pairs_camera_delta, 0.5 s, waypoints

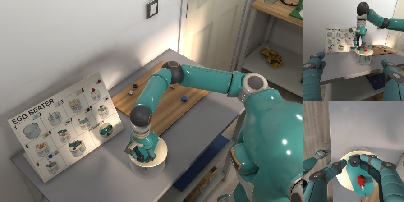R -37 214 1221, 0 70 72, -82 -41 39, 30, tips 0 -24 145, 12 23 147, -12 22 147. L 64 370 995, -49 -58 66, 87 -35 34, 126, tips 0 75 145, 12 -74 147, -12 -74 147. Base. Camera 1170, 0 -70 -72

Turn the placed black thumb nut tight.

R: position x=-1 y=-2 z=+3 rotation rx=-0.1 ry=-46.4 rz=-47.9 grip=-1 thumb thumb_x=+0 thumb_y=+1 thumb_z=+0 index index_x=+0 index_y=+0 index_z=+0 middle middle_x=+0 middle_y=+0 middle_z=+0 | L: position x=+0 y=+0 z=+0 | base forward=+0 left=+0 turn_left=+0.0
